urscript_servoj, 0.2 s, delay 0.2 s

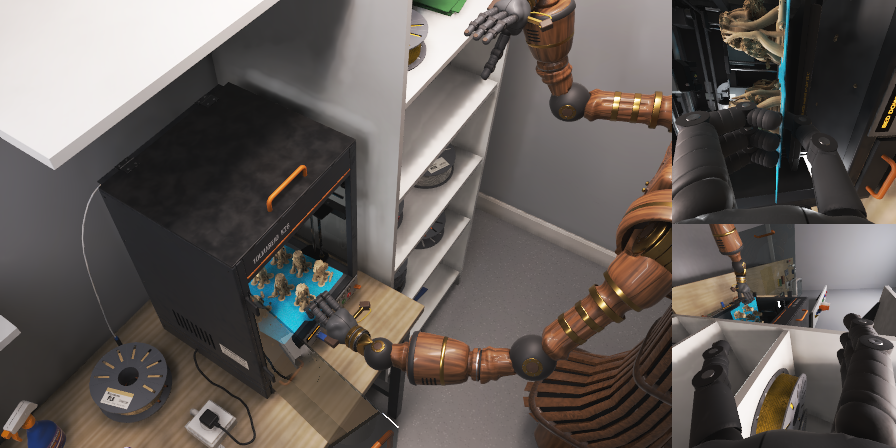R joints 74 -14 87 62 -110 -19, 578 73 752, 11 90 -41, 6 41 91, 126, tips 0 -75 145, 23 74 147, 0 74 147, -23 74 147. L joints 21 36 52 -56 28 85, 736 556 216, 98 -12 -16, -15 2 -99, 0, tips 0 3 146, 23 -12 109, 0 -12 108, -23 -12 109. Torso joints 826. Camera 143 1211 1611, 38 -51 -77, -82 -57 -3
servoj([1.2989, -0.2417, 1.5132, 1.0742, -1.9210, -0.3306]) # right
rq_move(0) # right
set_thumb([0.000, -0.075, 0.145]) # right
set_index([0.023, 0.074, 0.147]) # right
set_middle([0.000, 0.074, 0.147]) # right
set_ring([-0.023, 0.074, 0.147]) # right
servoj([0.3740, 0.6251, 0.9080, -0.9842, 0.4937, 1.4873]) # left
rq_move(255) # left
set_thumb([0.000, 0.003, 0.146]) # left
set_index([0.023, -0.012, 0.109]) # left
set_middle([0.000, -0.012, 0.108]) # left
set_ring([-0.023, -0.012, 0.109]) # left
set_torso([0.826])

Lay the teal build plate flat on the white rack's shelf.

servoj([1.2975, -0.2427, 1.5212, 1.0737, -1.9235, -0.3257]) # right
servoj([0.2089, 0.6904, 1.0824, -0.8593, 0.4378, 1.4706]) # left
set_thumb([0.000, -0.014, 0.137]) # left
set_index([0.023, -0.009, 0.106]) # left
set_middle([0.000, -0.010, 0.108]) # left
set_ring([-0.023, -0.011, 0.108]) # left
